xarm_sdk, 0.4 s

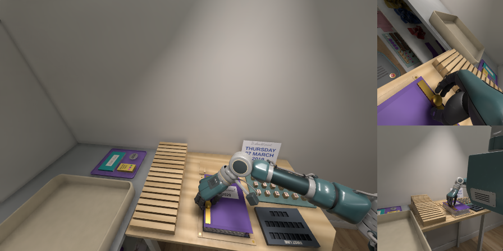R 390 -81 72, 1 -1 -100, -22 98 -1, 30, tips 14 24 125, 24 69 125, 6 69 125, -10 40 66, -22 39 60. Base. Camera 142 -4 607, 84 0 -55, 0 -100 0
arm.set_servo_cartesian([390.5, -81.0, 72.5, -179.5, 0.5, -167.4])
arm.set_gripper_position(263)
arm.move_thumb(14.4, 24.2, 124.7)
arm.move_index(23.5, 69.0, 125.4)
arm.move_middle(6.2, 68.8, 125.5)
arm.move_ring(-10.3, 40.3, 66.1)
arm.move_little(-21.7, 39.1, 59.5)
base.move(0.0, 0.0, 0.0)

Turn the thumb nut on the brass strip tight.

arm.set_servo_cartesian([389.5, -80.7, 71.6, -179.9, 0.5, -158.9])
arm.set_gripper_position(31)
arm.move_thumb(16.6, 45.1, 119.5)
arm.move_index(22.6, 58.6, 123.5)
arm.move_middle(6.2, 58.3, 122.6)
arm.move_ring(-10.3, 40.3, 63.6)
arm.move_little(-20.7, 38.8, 57.7)
